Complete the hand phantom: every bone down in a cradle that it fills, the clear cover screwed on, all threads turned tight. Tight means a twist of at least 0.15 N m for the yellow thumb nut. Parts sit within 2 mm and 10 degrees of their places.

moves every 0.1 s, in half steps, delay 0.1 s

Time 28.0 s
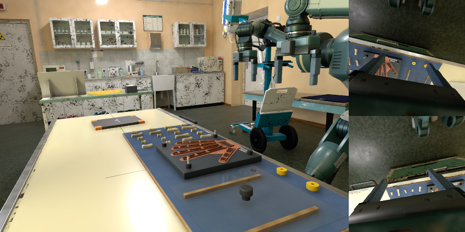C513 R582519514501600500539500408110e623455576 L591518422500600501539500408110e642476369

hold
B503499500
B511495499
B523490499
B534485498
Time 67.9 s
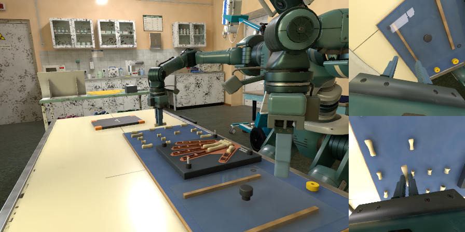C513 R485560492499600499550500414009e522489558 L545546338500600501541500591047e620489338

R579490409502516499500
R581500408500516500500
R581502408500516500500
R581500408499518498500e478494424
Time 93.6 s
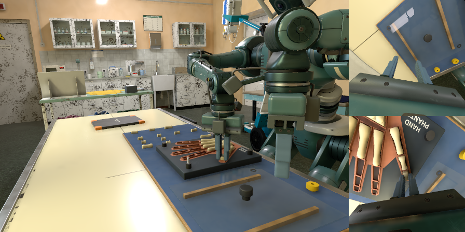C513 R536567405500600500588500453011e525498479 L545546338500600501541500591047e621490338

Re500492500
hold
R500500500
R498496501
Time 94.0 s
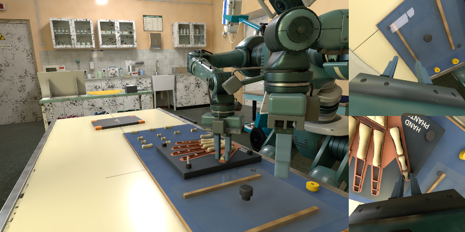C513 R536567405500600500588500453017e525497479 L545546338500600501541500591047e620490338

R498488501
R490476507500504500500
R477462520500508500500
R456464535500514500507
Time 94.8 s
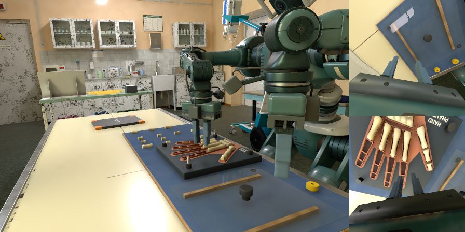C513 R517558420500600500576500435024e517492495 L545546338500600501541499591047e621490338

R404500576500532500500e480496570
R406500575500532500500e485500564
R408500574500532500500e489502558
R409502575500532500500e492502553
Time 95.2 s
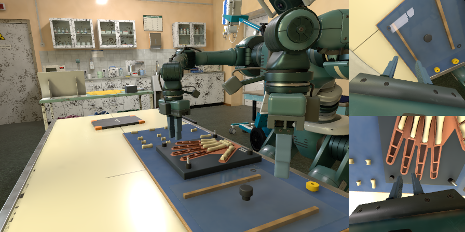C513 R499558435500600499560499420024e514492507 L545546338500600501541500591047e621490338

R409508575500532500500e494504542
R416518568500528500500e498512534
R427530559500524500500e498520521
R445536543501518502500e501520512
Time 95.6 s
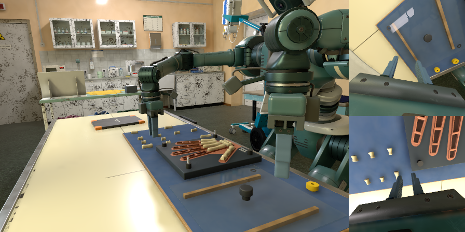C513 R479561450501600499541499409024e513493517 L545546338500600501541500591047e621490338

R467536527501512502500e500516500
R486528511
R495516504
R498506501
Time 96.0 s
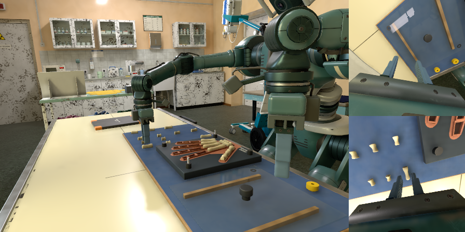C513 R473568455501600499534499406024e513497517 L545546338500600501541500591047e621489338

R500502500
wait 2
R500500500
R500506500
R502514499500502500500
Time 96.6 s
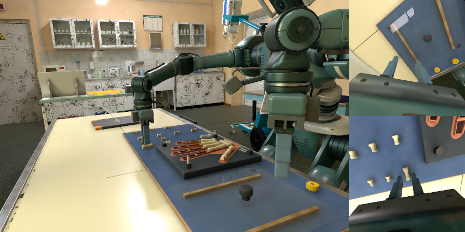C513 R473569455500600499534499406024e513498517 L545546338500600501541500591047e620489338

R503518500500502500497
R500514500
R500510500
hold
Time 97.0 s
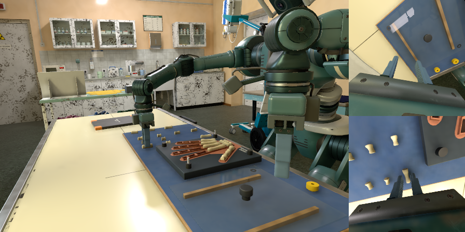C513 R473572455501600500533499406021e513499517 L545546338500600501541500591047e620489338

R500502500500500500488
hold
hold
hold
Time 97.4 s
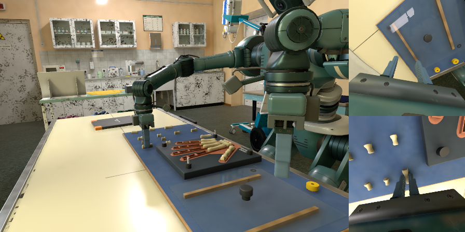C513 R473572455500600499533499406011e513500517 L545546338500600501541500591047e620489338

R502498499
R502490499
R508474494500498500500
R521454484
R540444470500494500500
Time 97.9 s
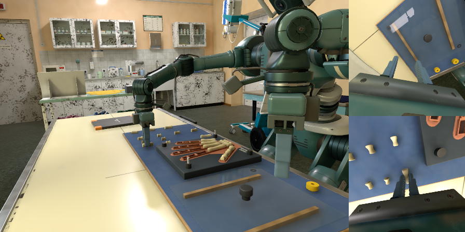C513 R474570455501600499533499406011e513498517 L545546338500600501541500591047e620489338

R559448456500492500500
R577462443500490500500e499474478
R588482434500488500500e502484466
R593496431500488500500e505490456
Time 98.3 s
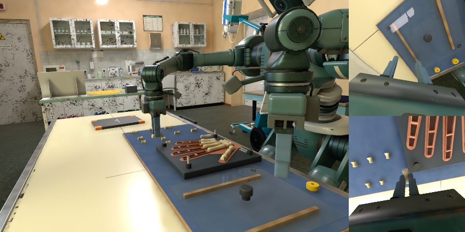C513 R486559446500600499539500408011e513492516 L545546338500600501541500591047e620489338

R592500429500488500500
R590500430500486500500
R588500434499488498500
R577504443499490498500
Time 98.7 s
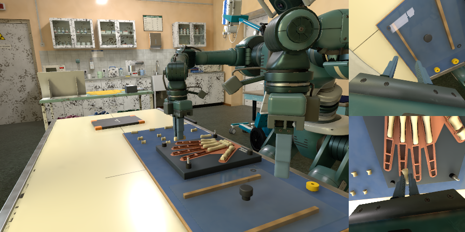C513 R509559429500600500549500413011e515492502 L545546338500600501541500591047e620490338

R561510455500492500500
R540516470500494500500
R521520484e506502481
R506518495e503504490 Le500502500
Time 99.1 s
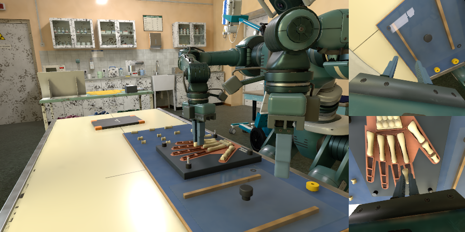C513 R521560421500600500553500415011e517493495 L545546338500600501541500591047e620490338

R502512499
R500506500
hold
hold
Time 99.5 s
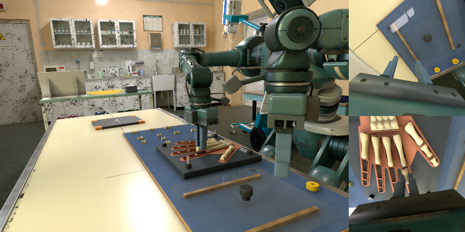C513 R521563420500600500553500415010e517494494 L545546338500600501541500591047e620490338

R500506500
R500514500
R500516500
R500512500
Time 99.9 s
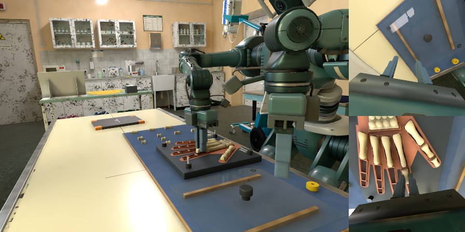C513 R521566420500600500553500415010e518495494 L545546338500600501541500591047e620490338

R500508500
R500506500
hold
hold
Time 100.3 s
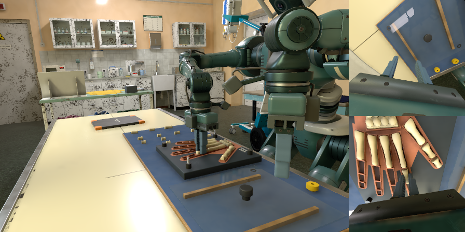C513 R521567420500600499553500415011e518496494 L545546338500600501541500591047e620490338

R500500500502500499506
hold
hold
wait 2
R500494500
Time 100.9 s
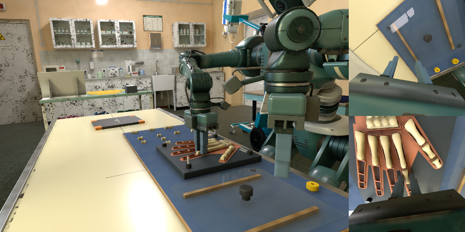C513 R521567420500600500553500415017e518496494 L545546338500600501541500591047e620490338

R499484506
R496468521
R490458540500502500506
R482468566e481470569
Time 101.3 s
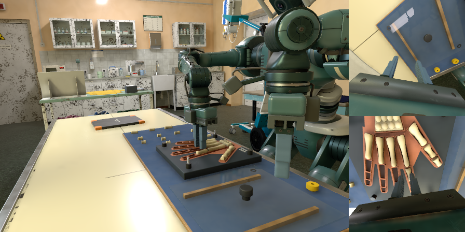C513 R520561424500600500553500415020e516493499 L545546338500600501541500591047e620490338

R477484590500504500500
R473494605500504500500
R472500613500504500500
R470500617500504500500
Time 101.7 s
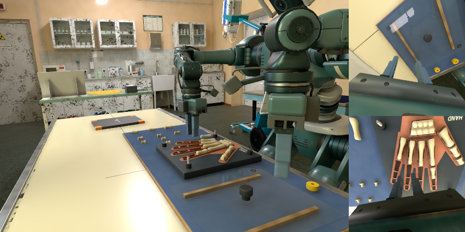C513 R515559443500600499551500414023e513490515 L545546338500600501541499591047e620489338

R472500616502504499500e510492614
R472500616502506499500e519494606
R470502614e527498607
R470506614500504500500e535498601
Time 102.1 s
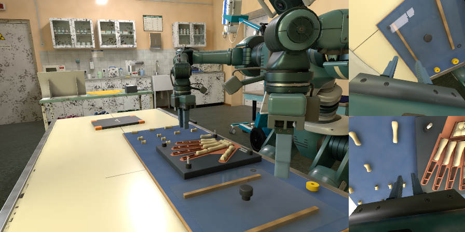C513 R509558469500600499547499412023e515489540 L545546338500600501541499591047e621490338

R472512610500506500500
R476524598
R480534580502502499500
R488536554502502499500
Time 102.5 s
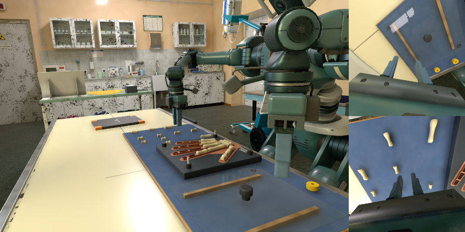C513 R503562491500600499545499411023e524490561 L545545338500600501541500591047e621490338

R491532529
R496522511
R498512504
hold
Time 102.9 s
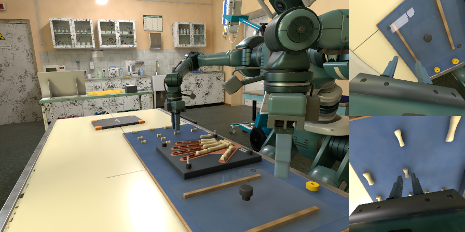C513 R501568497500600499544499410023e527493566 L545546338500600501541500591047e621490338

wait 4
R502500499
hold
hold
hold
R500510500
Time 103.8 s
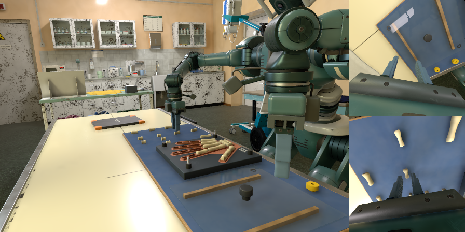C513 R501569497500600499544499410023e527493566 L545546338500600501541500591047e620490338

R500518500500500500497
R500518500
R500512500
R500508500
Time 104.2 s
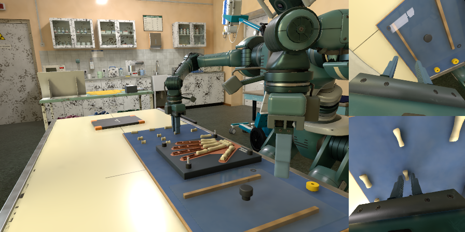C513 R501572497500600499544499410020e526494565 L545546338500600501541500591047e620490338

R500504500500500500489
hold
hold
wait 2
R499494498500500500497
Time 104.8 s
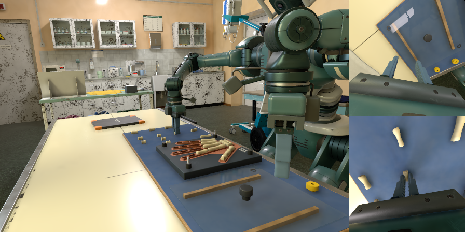C513 R501572497500600499544499410010e526495565 L545546338500600501541500591047e620490338

R501484494
R504464482501498502500
R505450466e487476480
R507446440500498500500e473474457 Le498492501
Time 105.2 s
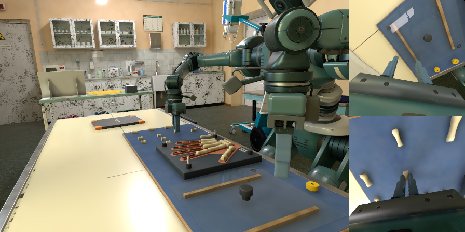C513 R502567494499600500545500411009e525492563 L545546338500600501541500591047e620489338

R511454417e465482436
R513472400500496500500e461490417
R515486389e462490406
R515496386500496500500
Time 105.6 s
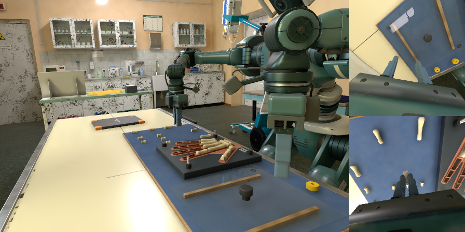C513 R504559478500600500546500411009e519489551 L545546338500600501541500591047e620489338

R515500386500496500500
R515500386499496498500
R514500388499496498500
R515500386500496500500e501502387
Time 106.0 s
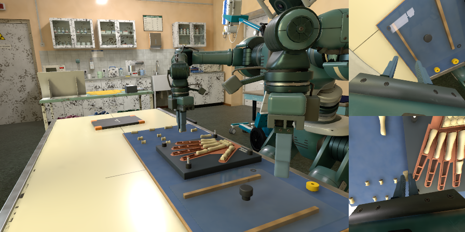C513 R508558450501600500549500413009e513490521 L545545338500600501541500591047e620489338

R515500386498496501500e509500388
R514500392498496501500
R513504400498496501500
R511508417498496501500
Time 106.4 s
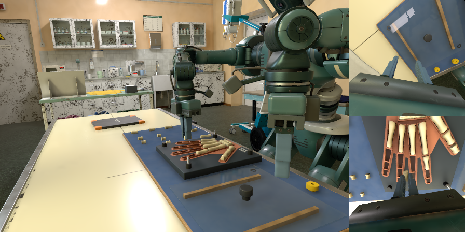C513 R511558429501600500552500414009e515491503 L545546338500600501541500591047e620488338

R507512440
R502518466
R501520484
R499516496
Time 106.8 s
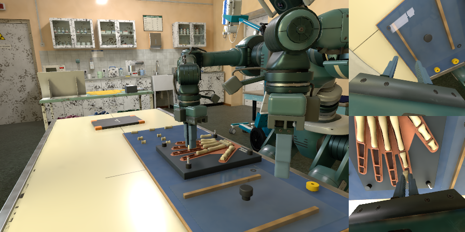C513 R513561415501600500553500415009e520494489 L545546338500600501541500591047e620489338

R499508498
hold
R500502500
hold
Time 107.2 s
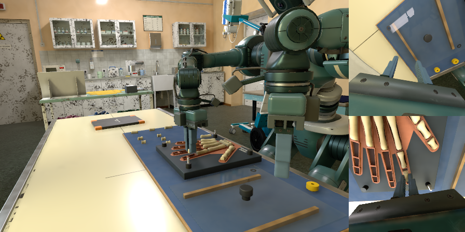C513 R513563414500600500553500415009e520496488 L545546338500600501541500591047e620489338

hold
R501506502
R501512502
R500514500
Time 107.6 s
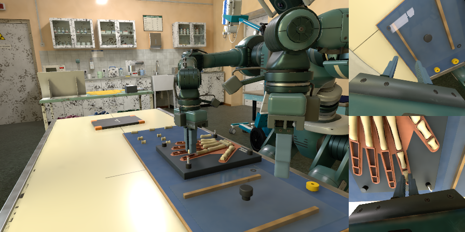C513 R513564414500600500553499415009e520496489 L545546338500600501541500591047e620489338

R500512500
R500510500
hold
hold
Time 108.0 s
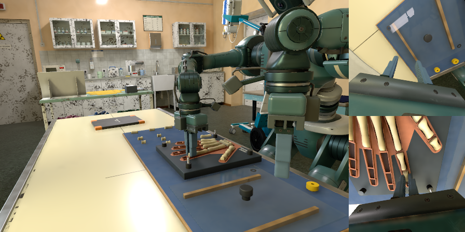C513 R513567414500600500553499415009e520498488 L545546338500600501541500591047e620489338

R500502500
hold
hold
R500500500500498500506
hold
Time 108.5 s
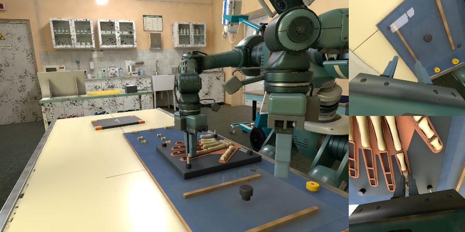C513 R513567414500600500553499415009e520498488 L545546338500600501541500591047e620489338

R500500500500500500500
hold
R500498500
R498492501
R496484505e496482505
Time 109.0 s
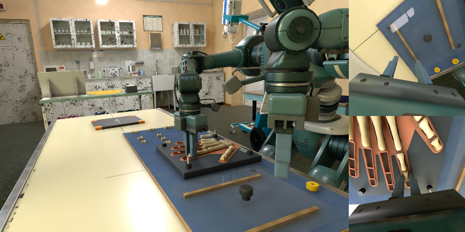C513 R513567414500600500554499416015e520498488 L545546338500600501541500591047e620489338

R493470520500504500500
R486460538500506500508
R474468562500508500500
R462482583500512500500
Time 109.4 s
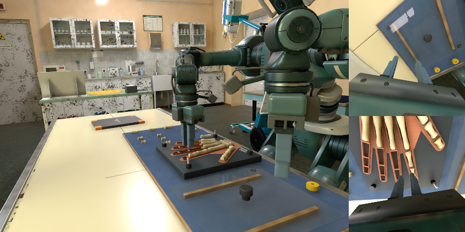C513 R511560420500600499551500414022e518493493 L545546338500600501541499591047e620489338

R457494599500514500500
R454498606500516500500e484490599 Le500498500
R454504609502516499500e490492597 Le500506500
R456512605502516499500e497502590
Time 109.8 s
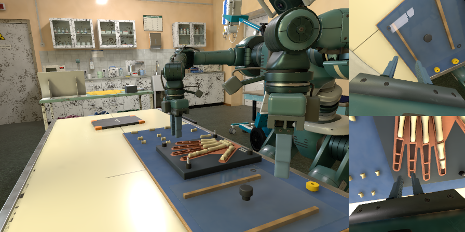C513 R501558442499600499541499409023e513491514 L545546338500600501541500591047e620489338

R461526591502512499500e504508579
R468534574500510500500e504512559
R477536550500508500500e503512535
R489532528e503514518
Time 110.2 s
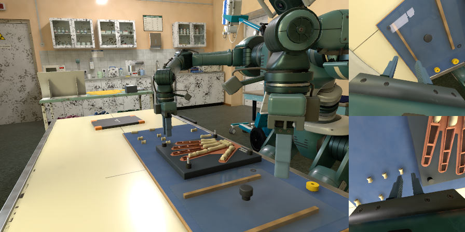C513 R493564461500600499532499405023e513492531 L545546338500600501541500591047e621490338

R496522511e501514504
R500514503e500504500
R500506500e500502500
hold
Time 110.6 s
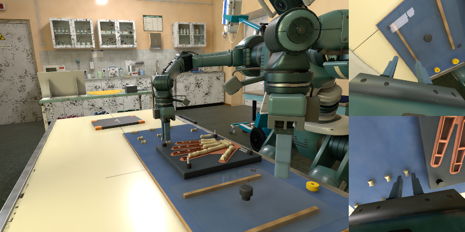C513 R492569463500600499532499405023e514494533 L545546338500600501541500591047e621490338

hold
hold
R502510499500498500500
R502518499500496500497
